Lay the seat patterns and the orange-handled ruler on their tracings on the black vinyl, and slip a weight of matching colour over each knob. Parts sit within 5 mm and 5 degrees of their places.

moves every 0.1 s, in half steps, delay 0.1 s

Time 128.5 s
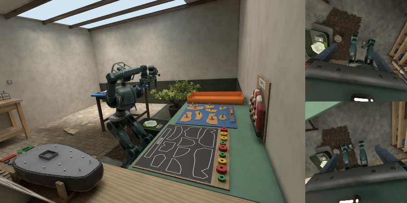C514 R479567614501600500447501415110e410526588 L496572681500600500446500416110e503532755

hold
R500496500 L500496500
R500486500e500486500 L500486500e500486500
R500472500e500470500 L500472500e500470500
R500460500e500460500 L500460500e500460500
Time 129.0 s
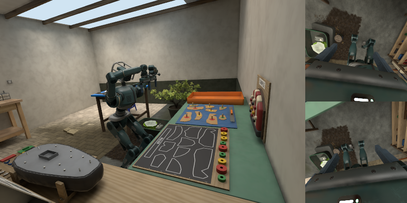C514 R479564614501600500447501415110e410525588 L496570681500600500446500416110e503530755

R500450500e501458502 L500452500e499458498
R500450500e501458502 L500452500e499458498
R500458500e500460500 L500458500e500460500
R500462500e500460500 L500460500e500460500
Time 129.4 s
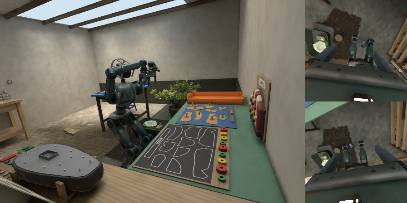C514 R479554614501600500447501415110e410516588 L496559681500600500446500416110e502521755

R500462500e500460500 L500462500e500460500
R500460500e500460500 L500458500e500460500
R500460500e500460500 L500460500e500460500
R500460500e500460500 L500460500e500460500
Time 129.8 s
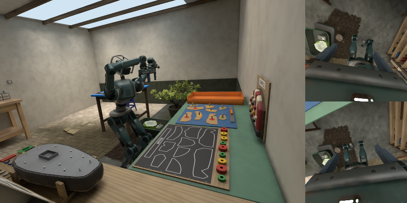C514 R479545614501600500447501415110e410507588 L496550681500600500446500416110e502512755

R500462500e500460500 L500462500e500460500
R500462500e500460500 L500462500e500460500
R500464500e499460498 L500464500e500460500
R500470500e498462497 L500470500e501462502
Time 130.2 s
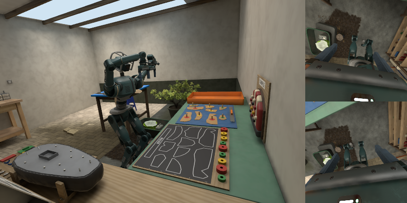C514 R479536614501600500447501415110e410498588 L496542681500600500446500416110e502503755

R500482500e499474496 L500482500e503474501
Re499490498
hold
R500500500 L500500500
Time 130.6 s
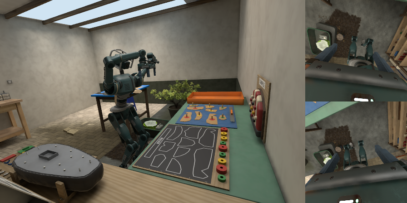C514 R479533614501600500447501415110e410492588 L496539681500600500446500416110e503498755

hold
hold
B502500501
B508500505
B517500510
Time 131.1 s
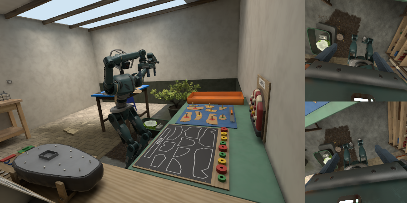C514 R479533614501600500447501415110e410492588 L496538681500600500447500415110e503498755

B527500515
B536501520
B544501525
B551501530
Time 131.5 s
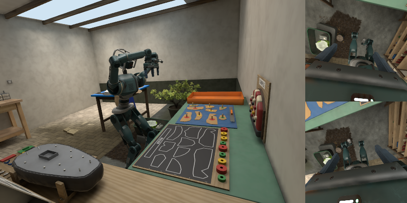C514 R494533611501600500452501413110e424492582 L507538679500600500451500413110e509498753

B557501533
B561502535
B564502537
B567503539
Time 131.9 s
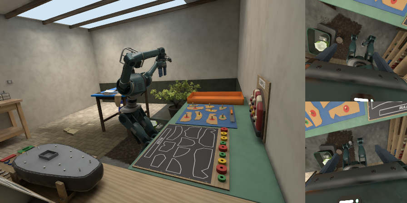C514 R525533608501600500461501408110e456492572 L531538677500600500460500408110e524498751

B568503539
B566502538
B564502537
B560502535
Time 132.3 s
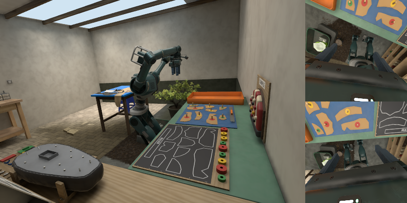C514 R560533608501600501472501404110e496492565 L558539677500600500472500404110e542498750

B556502533
B549501529
B542501524
B534500519
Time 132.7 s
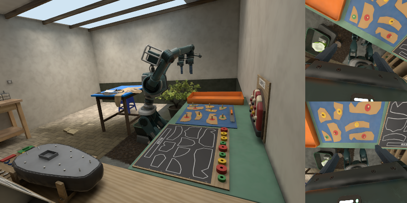C514 R589533612501600501482501402110e530492562 L580539680500600500481500402110e558498751

B525500515
B516500510
hold
hold
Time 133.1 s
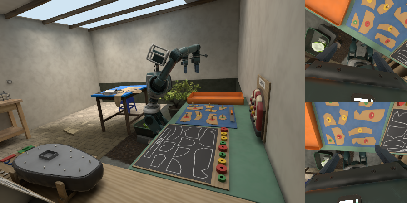C514 R600533614501600501486501401110e547492562 L589539682500600500485500401110e565498752

hold
hold
hold
hold
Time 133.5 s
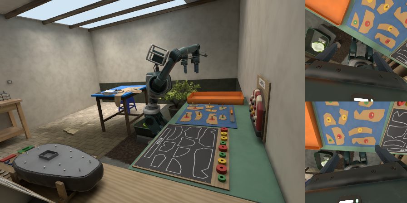C514 R599533614501600501485501401110e547492562 L588538682500600500485500401110e565498752

hold
E500501
E501514
E502536
E504554
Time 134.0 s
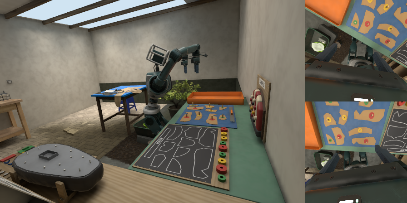C514 R599533614501600501485501401110e547492562 L588538682500600500485500401110e565498752

E504552
hold
hold
hold
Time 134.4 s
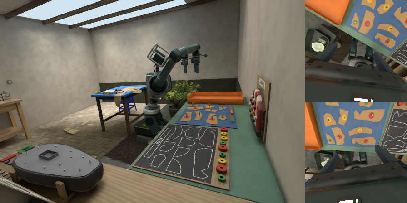C514 R599533614501600501485501401110e547492562 L588538682500600500485500401110e565498752

hold
hold
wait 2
R506506499 L502506498500500500460
R516516496500502498500 L503516495500498500460
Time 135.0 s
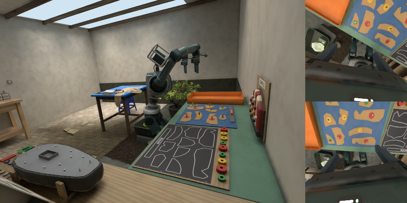C514 R600533614501600501485501401110e547492562 L588539682500600500485500401109e565498752

R533538489499504494500 L508536489500496500460
R550558485499506492500 L512556482500496500460
R564570481499506490500 L515570478500496500460
R572576477496508488500e528524500 L517576475500494500460e526508482
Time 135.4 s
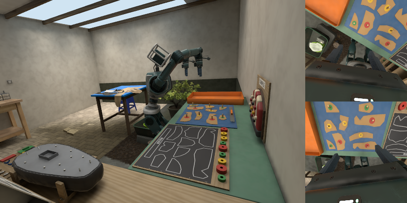C514 R608543611505600500482501402110e550495561 L590548679500600500488500401073e568499751

R572580477496508488500e529524504 L517578475500494500460e525508478
R572582477498508488500e533528503 L517578475500494500500e529512478
R572582479498508486500 L517578475500494500500e533514475
R574582479496508486500 L519578475498492500500e532516473
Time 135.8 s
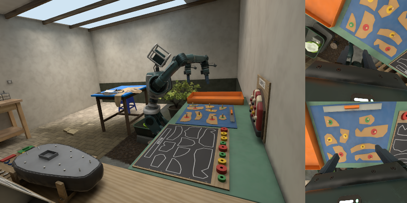C514 R624560606514599497476501403110e557501561 L594565673500600501492501400037e574502746

R572584477496508488500 L517580475498492500500
R572586477496508488500 L517580475500494498500
R573586477496508486500 L517580475500494498500
R574588479496508486500e544564510 L517580475500494500500
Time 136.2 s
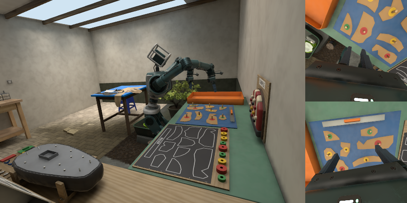C514 R640579601522597493470500405110e566510564 L597583668500600500497500400029e582506740

R572588479496508488500 L517580475500494500500
R574590479496508488500 L519582475500494500500e532530457
R574590479496506486500e538576527 L519582477498494500500e530532457
R572590479496508486500e539588529 L517582477498494498500
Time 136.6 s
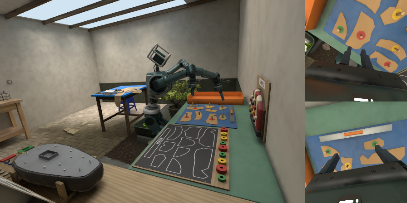C514 R657599597530595489465500406110e576524568 L601602663499600501502501400029e590513730

R568590480496508488500e532582540 L515582478500494498500
R558586483497506490500e527578547 L513578480500494500500
R541564490497504492500 L508560487
R521540495 L503538493e513532492
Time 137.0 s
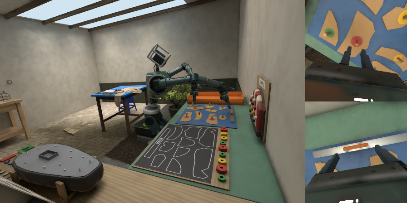C514 R670618592535592484460500408110e583543576 L604619658499600500507500400029e596521721

R510518499 L502518498e509526505
R502508502 L502506500e505520509
R500502500
L500500500
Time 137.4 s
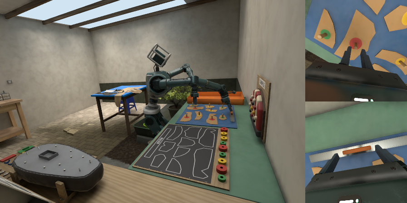C514 R672622592537592484460500409110e584548580 L605623657500600500507500400029e598527721

hold
hold
R508510497498504498500 L500510502500498498500
R511520494 L503524504
R510530497498502500500 L503534504
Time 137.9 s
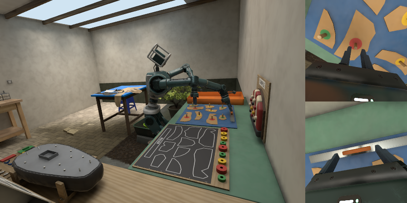C514 R673623592537591483458500409110e584549581 L605624658500600500507500400029e598528721

R506534497500502500500 L502538502e508532501
R502530500 L500532500e508538501
R502520500 L500522500e505526505
R500510500 L500510500e502514502
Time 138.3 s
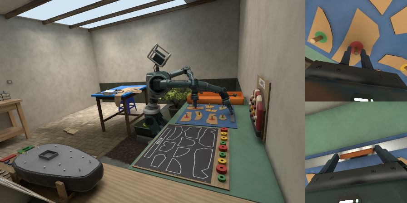C514 R674630591537591482457499410110e585556584 L605631658500600500507500400029e600534720

L500504500
hold
hold
R500500498498500500477 L500500500500500500471
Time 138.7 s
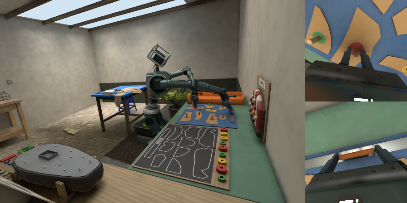C514 R674631591537591482457500410110e585557585 L605633658501600500507500400029e600536721

hold
R500500500500500500500
hold
hold
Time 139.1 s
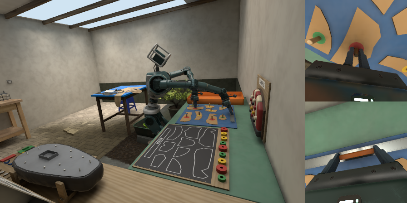C514 R674631591537591481457499410100e585556585 L605633658501600500507500400012e600536721

hold
R500496500 L500494500
R500476500 L500470500
R500452500 L502446500
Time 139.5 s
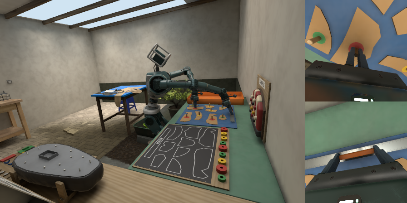C514 R674631591537591481457499410100e585556585 L605632658501600500507500400011e600536721

R495436497500498498500 L505434503500504500500
R483438492500494500500 L513436508500508500500
R461456481500486500500 L533454519500518500500
R437474473500478500500e464452402 L551476529500530502500
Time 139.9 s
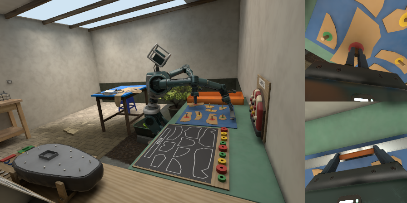C514 R672619590537591482459499409100e584547578 L607619659501600500504500400011e598530725

R423486471500472502500e451462396 L563490529500538502500
R418490476500468502500 L567496527502542500500
R415494484500466500500 L568496520500542498500
R417498496500468500500e442496423 L566498513500542498500e505514493
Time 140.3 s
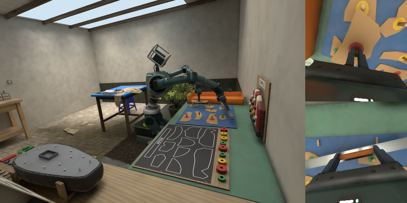C514 R657616584540591490479499402100e574537557 L620616665500600500478500403011e597531730

R418498508500468502500e446506435 L564500499500542500500e509514478
R420500518500468502500e454500450 L563502487500542500500e512520468
R423502527500468500500e460494463 L561504475500542500500e514524456
R425504537500468500500e470496474 L560504467500542498500
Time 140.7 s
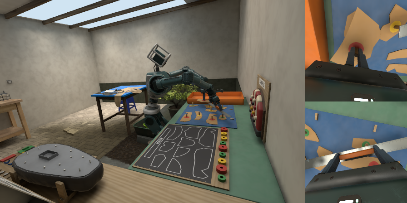C514 R639615586541591500503499400100e562536543 L634616665499600500448499414011e599535727

R431506540500470502500e479498483 L555504462500540498500
R439506539500474502500e484498486 L547504463500536498500
R460502528500482500500 L532504473500524500500
R478500515500490500500 L516502486500512500500
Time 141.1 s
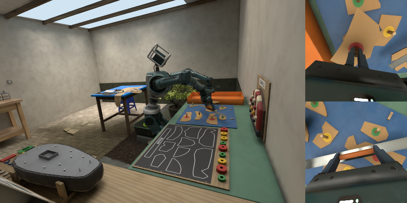C514 R623617594540591509526498403100e556535538 L647617657500600500425500434011e602541714

R491498507
R498498502 L502498500
hold
hold
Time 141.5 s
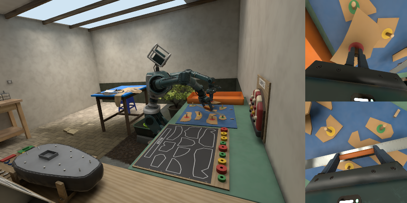C514 R620617596539591511530498405100e556535538 L649617655500600500422500438011e602543711

hold
B498497494
B496493484
B494487472
B492482461
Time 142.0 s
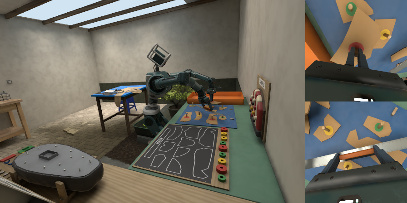C514 R618617593540591510528498404100e553535535 L648617651499600500420499439011e602543708

B490478452
B487474443
B485471436
B484468430
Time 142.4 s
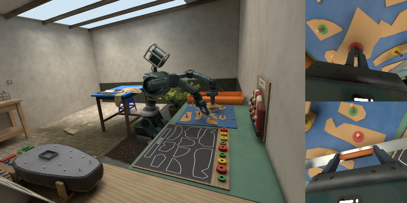C514 R602617568541591504514498401100e529535521 L640617622499600500413499451011e603543685

B484467427
B483466424
B482466423
L498498501499500498500 B482466425
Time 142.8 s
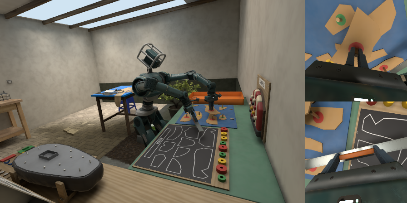C514 R570617535540591495492498400100e488535506 L619617579499600500404499472011e597543649

B483468428
B485470432
B487473439
B488476447
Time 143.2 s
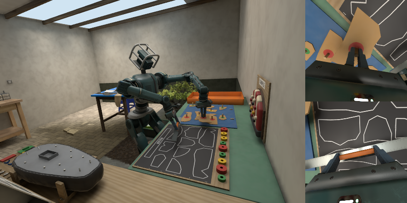C514 R531617511539591486470498405100e445535501 L588617543500600500400500494011e583543616

B490479455
B493484465
B495489476
B497495488
